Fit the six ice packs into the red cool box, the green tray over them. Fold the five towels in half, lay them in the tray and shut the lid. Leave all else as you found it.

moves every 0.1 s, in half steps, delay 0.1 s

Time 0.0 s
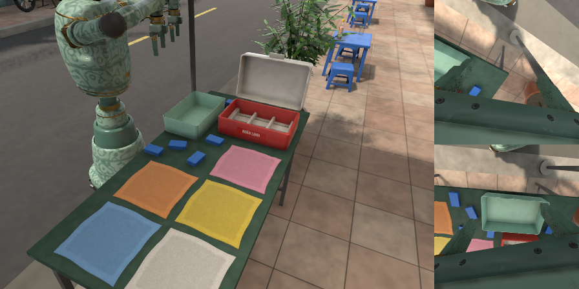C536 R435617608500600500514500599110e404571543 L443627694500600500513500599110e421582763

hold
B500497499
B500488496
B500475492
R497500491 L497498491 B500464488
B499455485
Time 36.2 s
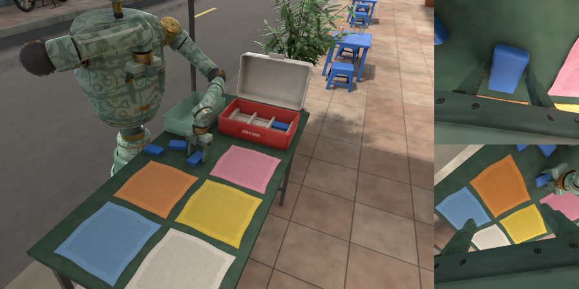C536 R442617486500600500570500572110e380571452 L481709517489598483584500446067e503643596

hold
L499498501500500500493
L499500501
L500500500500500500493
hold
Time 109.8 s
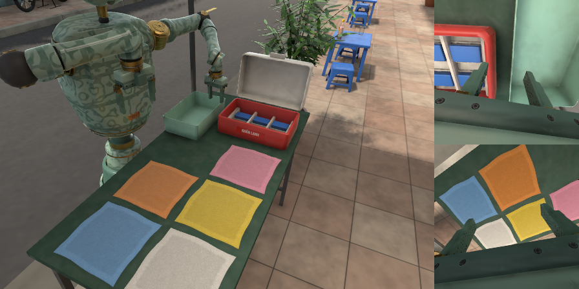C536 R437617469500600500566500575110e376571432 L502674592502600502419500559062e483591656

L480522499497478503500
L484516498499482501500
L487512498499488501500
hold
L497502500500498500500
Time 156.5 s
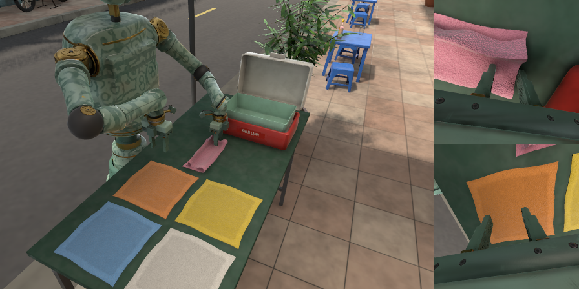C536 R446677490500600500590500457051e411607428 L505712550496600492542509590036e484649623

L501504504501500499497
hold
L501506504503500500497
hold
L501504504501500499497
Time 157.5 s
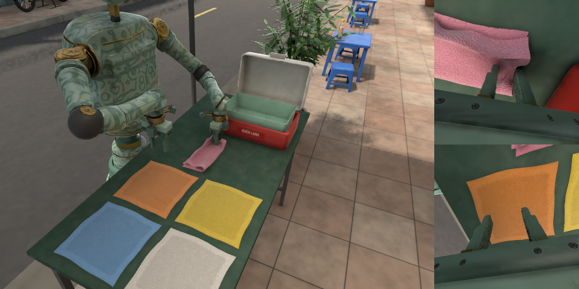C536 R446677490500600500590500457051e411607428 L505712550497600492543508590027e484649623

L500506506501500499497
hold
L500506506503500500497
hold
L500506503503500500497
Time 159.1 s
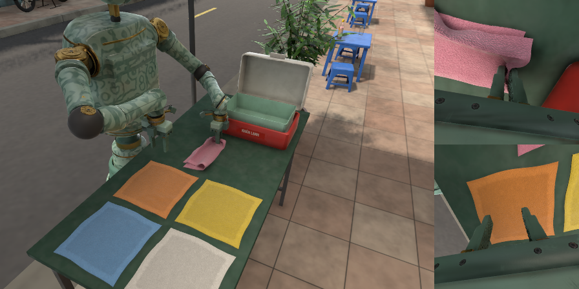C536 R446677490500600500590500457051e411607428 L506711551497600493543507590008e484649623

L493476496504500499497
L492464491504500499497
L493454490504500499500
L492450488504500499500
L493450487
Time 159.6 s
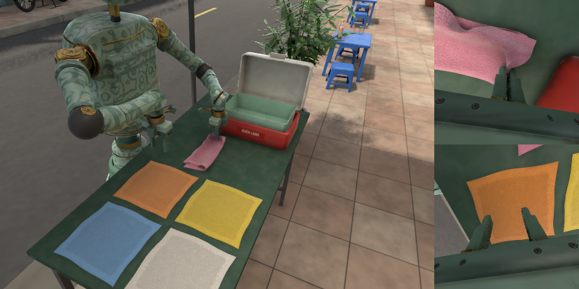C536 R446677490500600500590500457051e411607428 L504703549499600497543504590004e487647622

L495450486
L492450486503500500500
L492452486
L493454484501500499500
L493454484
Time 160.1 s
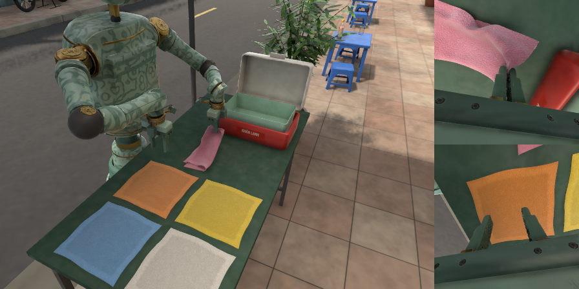C536 R446677490500600500590500457051e411607428 L503690545499600499543502590004e492642618

L492456486
L492460488503500500500
L493464490
L496470490e512486486
L496476493e506492489
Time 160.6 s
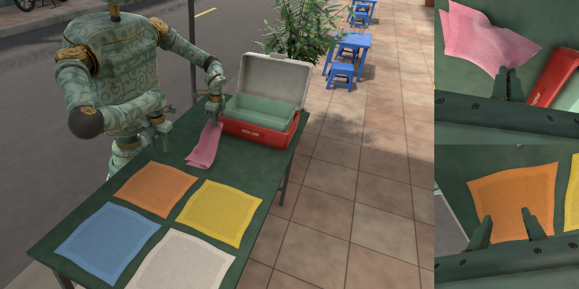C536 R446677490500600500590500457051e411607429 L501679542500600500543500590004e497635614

L497486497
hold
hold
hold
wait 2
R500500503500492497493
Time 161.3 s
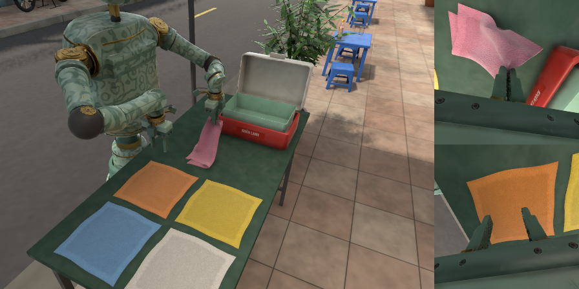C536 R446677490500600500590500457051e411607428 L501677541500600500543500590004e498634613

R501500504502484493500
R501500504503478492493
R501500504503476492500
R504502504503472492493
R506502506505468490500 L500498500
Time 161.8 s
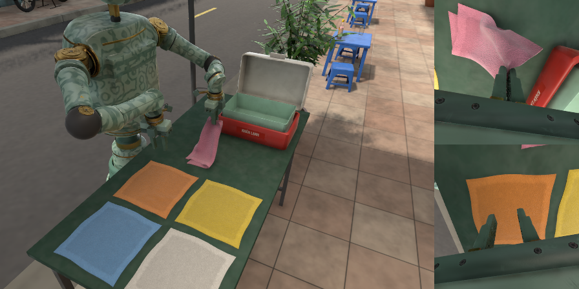C536 R447677490505600502596495473029e410607428 L501677541500600500543500590004e498634613

R505500509503468489493
R503500509503470489500
R503500509505470490493
R504500507505468490500
R504500507503468489500
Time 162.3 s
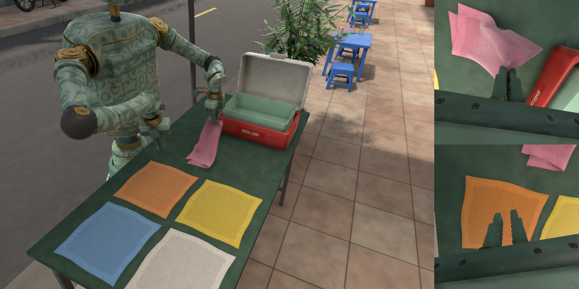C536 R448677492513599509599487501015e407606427 L501677541500600500543500590004e498634613

R503500506503468489500
R501500507505468490500
R503500509506470489500
R503502509505470487500
R503502509503468489500
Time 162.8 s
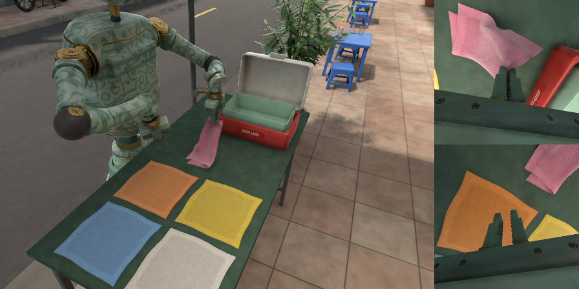C536 R449678494520597517593476529015e403606425 L501677541500600500543500590004e498634613

R503500509505468490500
R504500507505470490500
R503500506503470489500
R501500507503468489500
R503500509503468489500
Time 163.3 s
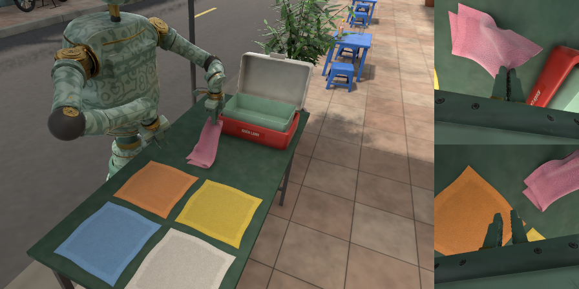C536 R450678496522594526577466554015e400606424 L501677541500600500543500590004e498634613

R503500509503470489500
R501500507505470490500
R501498507505470490500
R501498507505472490500
R501500507503474492500
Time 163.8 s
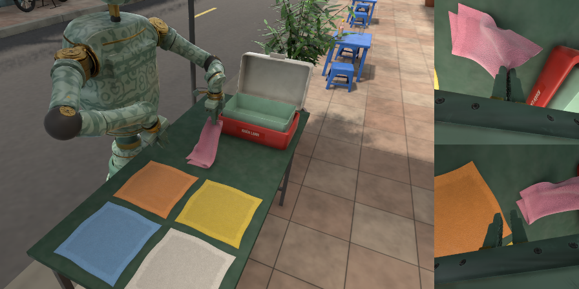C536 R450678498522591536556458572015e398605423 L501677541500600500543500590004e498634613

R500500506502478493500
R500500506502482493500
R500500503502486496500
R500500503502488496500
hold
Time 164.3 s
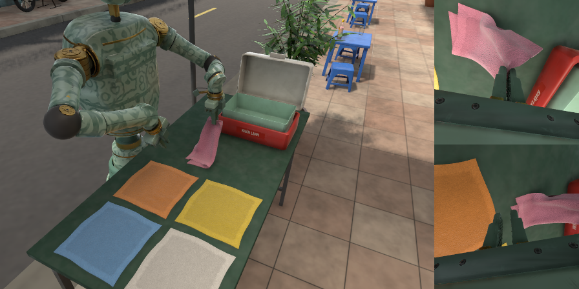C536 R451678499520589542540454579015e398604423 L501677541500600500543500590004e498634613

hold
hold
L499496499490500504500
L497492497481500509500
L497490497476500512500
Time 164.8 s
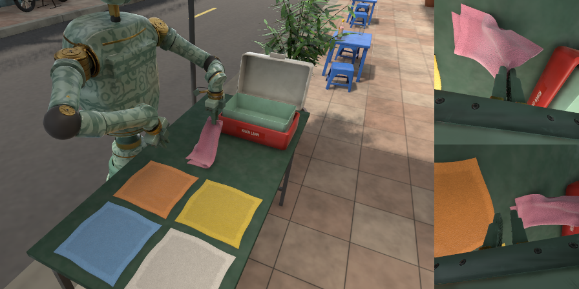C536 R451678499520588542538453580015e398604423 L501676541498600495543505590004e498634614

L497490497471500513500
L496490496470500515500
L496488496470500515500
L497488497470500515500
L499488496471500513500e471526530
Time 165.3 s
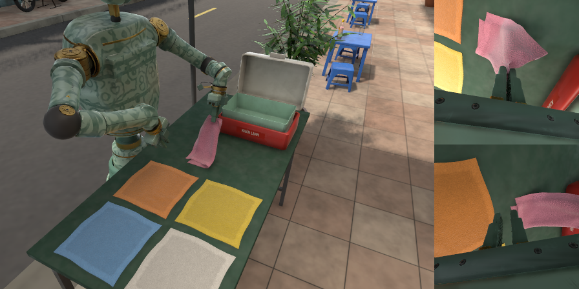C536 R451678500520588542538453580015e398604423 L500673540485594470541533585004e492639624

L499488496474500511500
L497490497477500511500
L496492498479500509500
L499492499484500507500
L499494499490500504500
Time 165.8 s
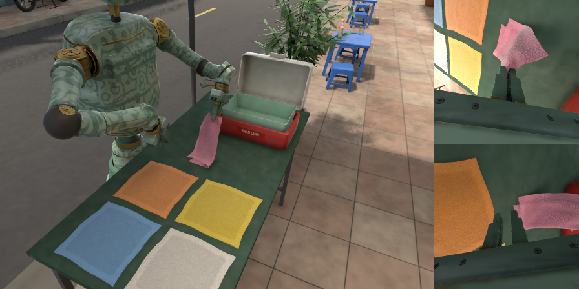C536 R451678500520588542538453580015e398604423 L500671539476584450536555575004e486645630

hold
hold
hold
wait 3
L500480497500498500500
L500462492500496500500
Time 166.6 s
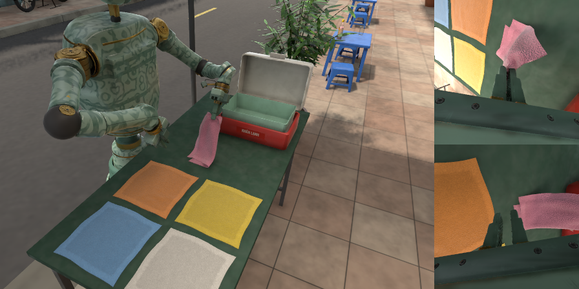C536 R451678500520588542538453580015e398604423 L499670539475582448535557574004e485645631

L500446489500494500500
L502440487500494500500
L500434486500494500500
L503432486499492501500e527470482
L506432486499488501500e526470484
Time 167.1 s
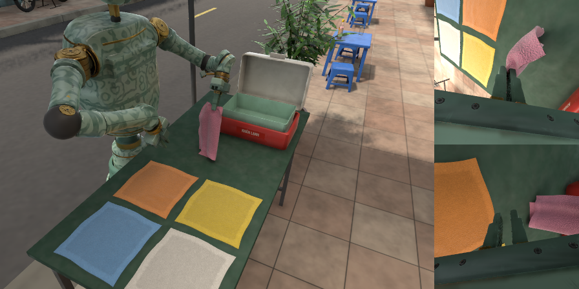C536 R451678500520588542538453580015e398604423 L500655535479582447531557576004e492638629

L510434488499482501500e526468487
L514442492500478500500e523468492
L520450495500474500500e518470496
L521456496500472500500e514474498
L523462498499472501500
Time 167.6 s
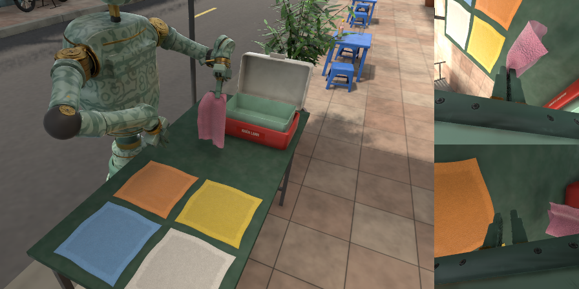C536 R451678500520588542538453580015e398604423 L504640533489582444516557581004e498630626

L524468499499474499500
L524470499499474499500
L523468501500472500500
L523468501500472500500
L523468501500472500500
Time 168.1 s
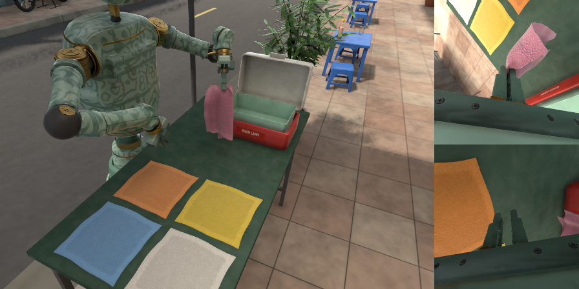C536 R451678500520588542538453580015e398604423 L510631533503582443496557582004e501624626

L523468501500472500500
L523470501500472500500
L523470501499472499500
L523468501499474499500
L521468502500474500500
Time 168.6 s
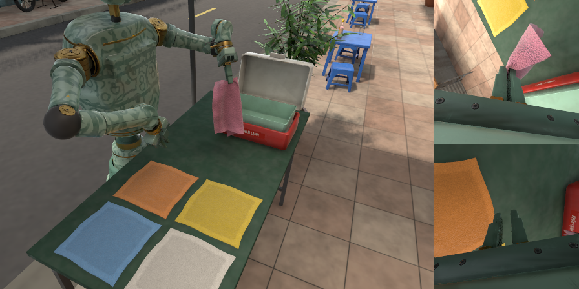C536 R451678500520588542538453580015e398604423 L517623533518582445475557578003e504616625

L523468503500472500500e510474488
L523470503500472500500
L527470505500472500500
L529468508500472500500
L531470512499472499500
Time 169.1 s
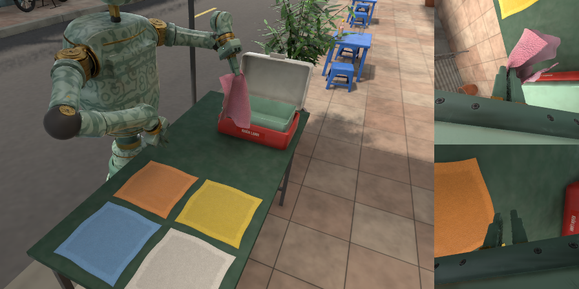C536 R451678500520588542538453580015e398604423 L524615534531582452456557569003e507608622

L535472517499474499500
L543476525500474500500
L550478532500474500500
L553484538500478500500
L554490543500484500500e495500518
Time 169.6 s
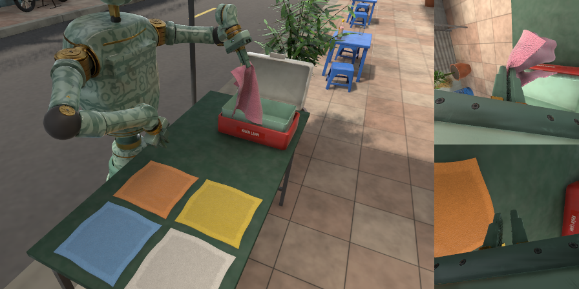C536 R451678500520588542538453580015e398604423 L535609540541582460441557557003e508601623

L554496543500488500500e495508515
L553500544500488500500
L553500544501488499500
L552498547500490497500
L551498545499490499500
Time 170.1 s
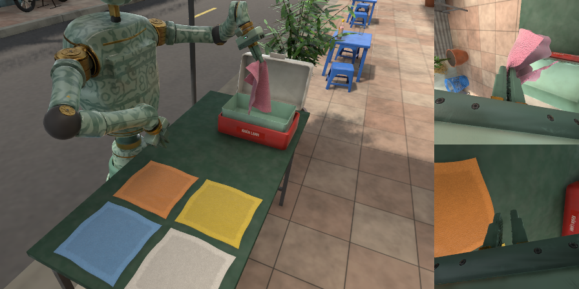C536 R451678500520588542538453580015e398604423 L550608551546582466435557550003e506601628

L551498545500490500500
L553498544500488500500
L553498544500488500500
L550500544500490500500
L548498542499490499500
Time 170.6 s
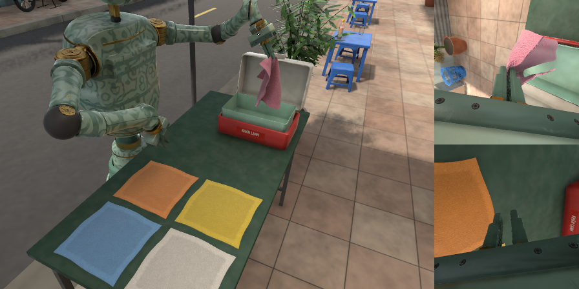C536 R451678500520588542538453580015e398604423 L564608563548582470430557543003e505602632

L546498539500490497500
L541498535501492499500
L533498529500492500500
L528498523500494500500
L522498520500496500500
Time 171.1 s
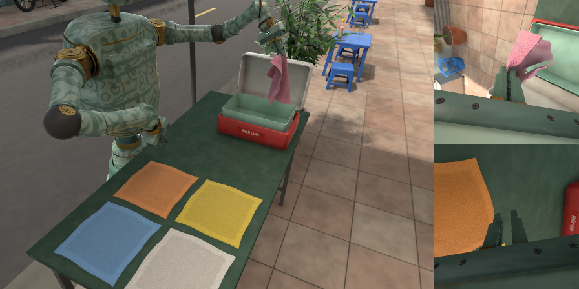C536 R451678500520588542538453580015e398604423 L575608572551582473427557538003e505601632

L517498515500496500500
L508500509
hold
hold
hold
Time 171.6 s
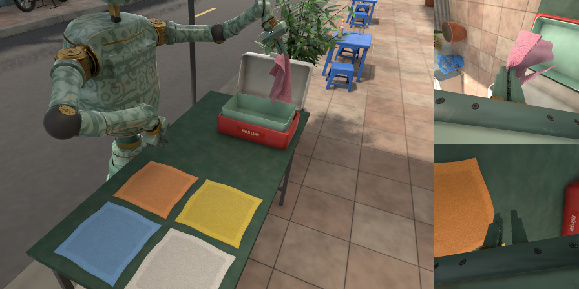C536 R451678500520588542538453580015e398604423 L578608575551582475427557537003e505601632

hold
hold
hold
hold
hold
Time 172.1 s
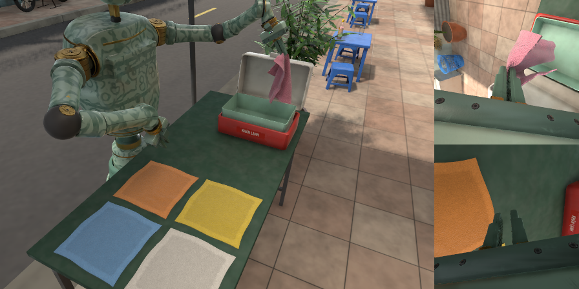C536 R451678500520588542538453580015e398604423 L578608575551582475427557537003e505601632

hold
hold
hold
hold
hold
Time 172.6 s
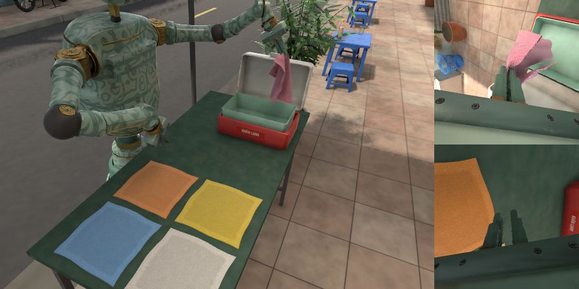C536 R451678500520588542538453580015e398604423 L578608575551582475427557537003e505601632

hold
hold
hold
hold
hold
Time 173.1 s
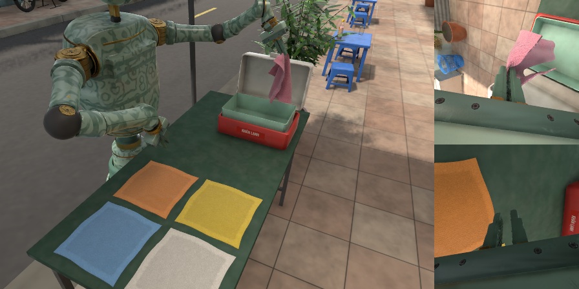C536 R451678500520588542538453580015e398604423 L578608575551582475427557537003e505601632

hold
hold
hold
hold
hold
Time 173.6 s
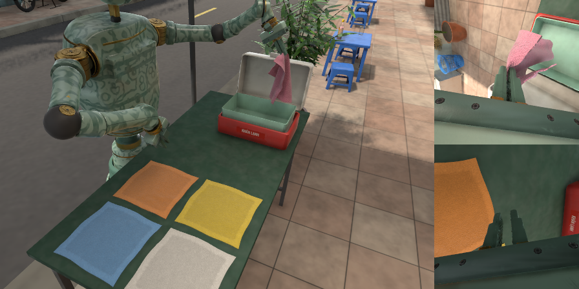C536 R451678500520588542538453580015e398604423 L578608575551582475427557537003e505601632

hold
hold
hold
hold
hold
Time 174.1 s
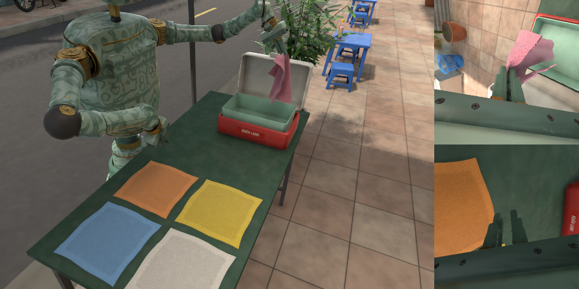C536 R451678500520588542538453580015e398604423 L578608575551582475427557537003e505601632

hold
hold
hold
hold
L488496484504506499500
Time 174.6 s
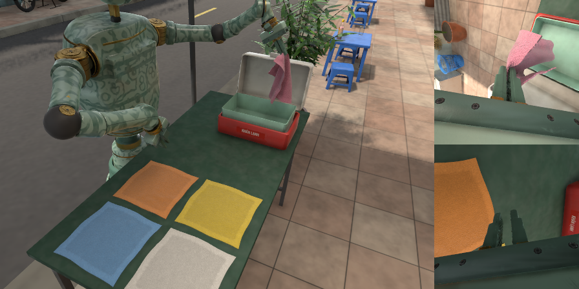C536 R451678500520588542538453580015e398604423 L578608575551582475427557537003e505601632

L477496467509512497500
L469496455511518497500e506504478
L465496448513520496500
L462496445514522498500
L461496444514522498500
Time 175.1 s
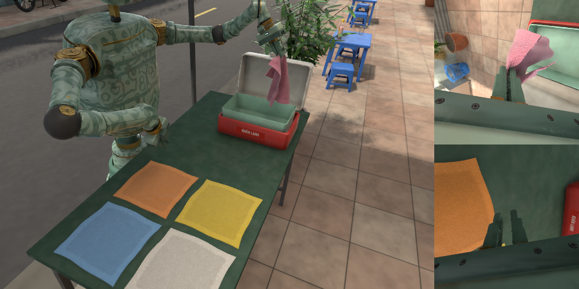C536 R451678500520588542538453580015e398604423 L571607565550583475434555551003e506601628

L461494444514524498500
L461496444516524496500
L461494444516524496500
L462494445514522498500
L462496445514522498500
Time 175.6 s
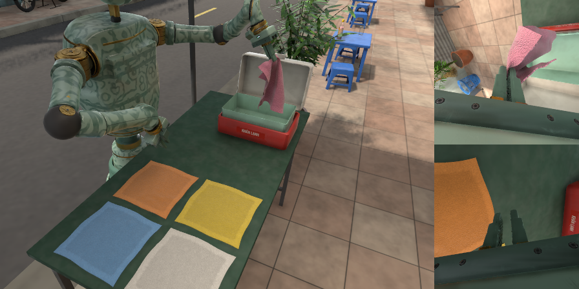C536 R451678500520588542538453580015e398604423 L561606550547585477449548571003e508598619

L462496445516524496500
L463500449516526496500
L469502455516528496500
L473506462516528496500
L477508470514528495500e499508473
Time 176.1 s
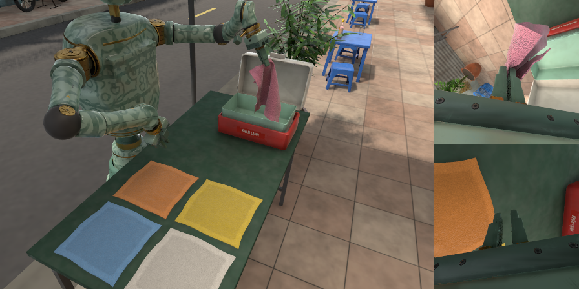C536 R451678500520588542538453580015e398604423 L552607536545587478469538587003e509595609

L481510477514528495500e499512479
L483510483514528495500
L485512484516528496500
L486512485516528496500
L488514487513528496500
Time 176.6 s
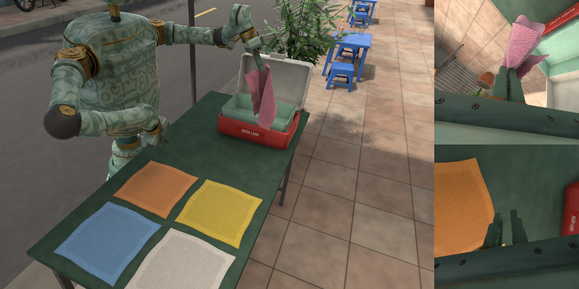C536 R451678500520588542538453580015e398604423 L547610530543588479494526596003e509597604

L489514488513528496500
L489514488514528495500
L489514488514528495500
L489514488514528495500
L489512488514528495500
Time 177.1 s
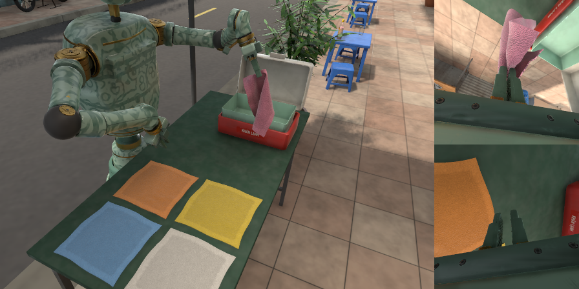C536 R451678500520588542538453580015e398604423 L544614527541589479521513597003e509600601

L486514488516528496500
L488514490516528496500e496514484
L489514488513528496500
L489512488513526496500
L493508493509516497500
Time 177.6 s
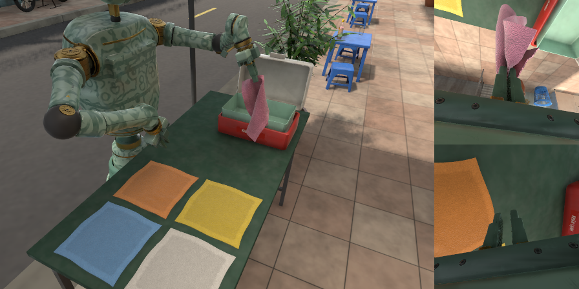C536 R451678500520588542538453580015e398604423 L541618524539590480546500589003e508603598

hold
hold
L499498501
hold
hold
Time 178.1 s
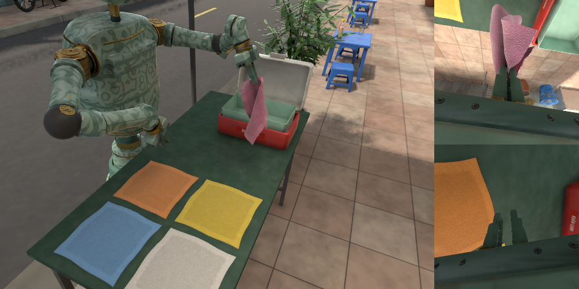C536 R451678500520588542538453580015e398604423 L541618523539590481550497587003e508603597

hold
L496504496506512497500
L493510493511524495500
L492514491514530495500
L492514491514530495500
